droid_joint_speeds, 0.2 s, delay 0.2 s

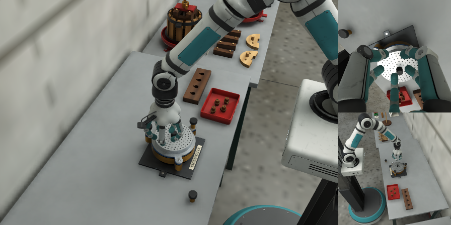R joints -18 33 110 0 37 94, 536 159 161, 0 0 -100, 26 -96 1, 47, tips 0 -32 147, 30 -10 146, 18 25 146, -19 25 146, -30 -10 146. Torso joints 833. Base. Camera 230 870 1010, 27 -67 -69, -92 -39 2

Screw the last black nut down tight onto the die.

[-0.28, -0.18, 0.32, 0.02, -0.18, -1.66, 0.70, 0.000, 0.000, 0.000, 0.000, 0.000, 0.000, 0.000, 0.000, 0.000, 0.000, 0.000, 0.000, 0.000, 0.000, 0.000, 0.000, 0.000, 0.000, 0.00]
